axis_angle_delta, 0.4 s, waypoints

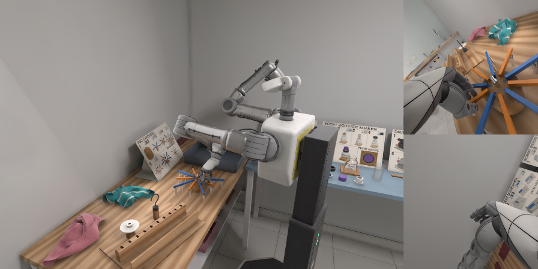R 440 -543 653, 95 -30 8, -24 -88 -42, 104, tips 9 -10 133, 25 112 135, 7 113 135, -11 113 131. L 455 77 79, -3 6 -100, -3 -100 -6, 15, tips 16 -35 134, 26 -66 136, 7 -66 136, -11 -44 67. Base. Camera -325 1138 893, 57 -74 -36, -79 -61 0

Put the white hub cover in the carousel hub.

right position: 0.0 0.0 0.0; thumb: 0.0 0.0 0.0; index: 0.0 0.0 0.0
left position: 0.1 -0.1 0.5; gripper: 1.5; thumb: 0.0 -0.1 0.0; index: -0.1 0.0 0.0; middle: 0.0 0.0 0.0; ring: 0.0 0.0 0.5
base: 0.0 0.0 0.0
